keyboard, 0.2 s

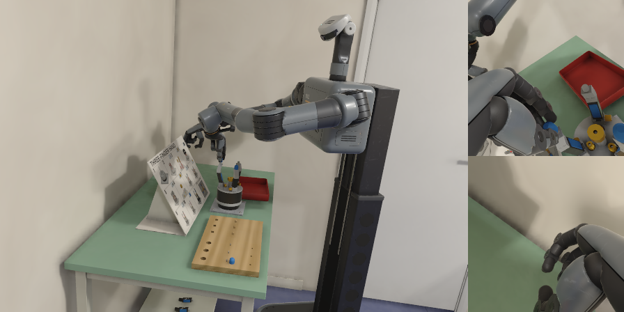R -164 510 1792, 1 100 0, -99 1 16, 7, tips 17 30 107, 25 63 109, 6 44 75, -13 40 67. L -18 458 1496, 13 99 4, -12 6 -99, 7, tips 16 -35 124, 25 -59 125, 6 -58 124, -14 -43 56. Base. Camera 679, 2 29 96, 100 -8 0

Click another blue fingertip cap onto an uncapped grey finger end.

L> a1 f2 w1 x7
